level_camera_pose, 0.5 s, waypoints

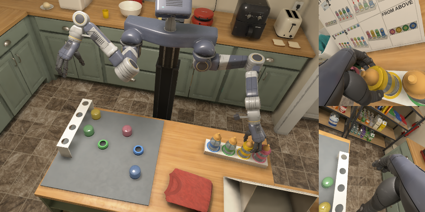R -371 708 878, 0 100 0, -58 0 -82, 96, tips 15 -12 123, 21 106 124, 4 106 125, -13 107 122, -28 104 102. L 547 993 666, 0 100 -1, -35 1 94, 50, tips 16 -14 124, 23 -80 125, 6 -79 124, -9 -40 61, -21 -39 55. Base. Camera 1113, 5 73 68, 100 -7 0
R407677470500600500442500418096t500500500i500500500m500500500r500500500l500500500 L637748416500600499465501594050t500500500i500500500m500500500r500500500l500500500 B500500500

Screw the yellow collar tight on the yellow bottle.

R408677469500600500442500418096 L637750416499600500525500597035t503459487i498524495m500520494r500499496l500499497
